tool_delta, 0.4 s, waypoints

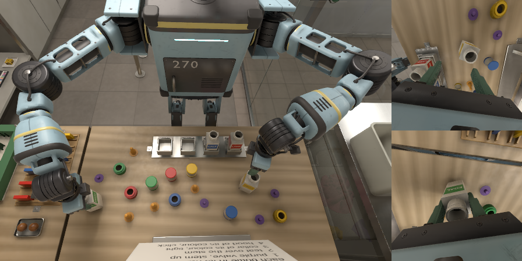R -353 772 141, -1 100 1, -36 -1 93, 50. L 234 683 254, 0 100 1, -32 1 -95, 72. Base. Camera 863, 4 88 48, 100 -4 0

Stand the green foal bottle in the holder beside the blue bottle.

R500500500500500500494 L522533512499501511500
